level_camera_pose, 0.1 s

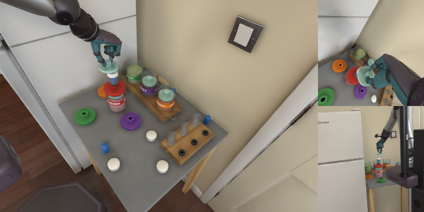R -155 367 531, 0 100 0, 57 0 82, 7, tips 16 31 124, 17 62 125, 7 45 62, -10 42 56, -22 42 51. Camera 630, 5 74 67, 100 -7 0
R461592383500600500557500582007t500500500i500500500m500500500r500500500l500500500

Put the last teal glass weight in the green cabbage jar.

R468592399500600500556500583000t502518494i502482493m500499501l501499501
